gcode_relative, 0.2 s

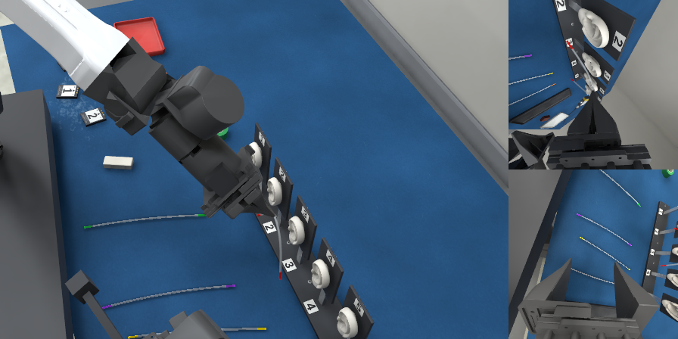R 262 -92 104, 12 47 -87, 93 24 26, 75. L 452 21 163, 57 -53 -63, 80 22 55, 0. Camera 275 -404 801, 22 60 -77, 96 -28 5

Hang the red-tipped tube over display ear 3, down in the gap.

T2 G91 G1 X4.4 Y-3.9 Z-0.5 A1.0 B-0.6 C-2.0 S0.4
